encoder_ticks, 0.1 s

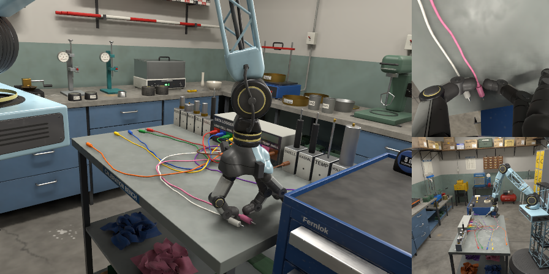R joints 36 41 -5 124 15 15 -28, 459 -339 857, 2 0 -100, 90 -43 2, 11, tips 0 -19 158, 30 124 157, 0 15 160, -30 125 157. Torso joints 576. Base. Camera -106 -686 1242, 74 61 -29, 65 -76 6
2462,2510,1992,3463,2213,2214,1724,11,0,-19,158,30,124,157,0,15,160,-30,125,157,576,0,0,2048

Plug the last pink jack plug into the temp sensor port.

2463,2510,1992,3463,2212,2214,1723,4,0,-16,158,30,124,156,0,10,160,-30,125,157,576,0,0,2048
